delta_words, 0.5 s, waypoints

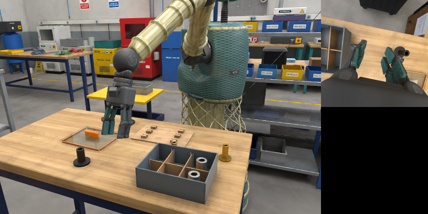R -154 343 750, -17 93 -32, -87 1 49, 51. Base. Camera 1362, -1 33 94, 100 2 0

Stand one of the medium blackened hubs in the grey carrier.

R left 129 down 21 away 29 tipnear 1 cw 3 tipleft 1 B500500500
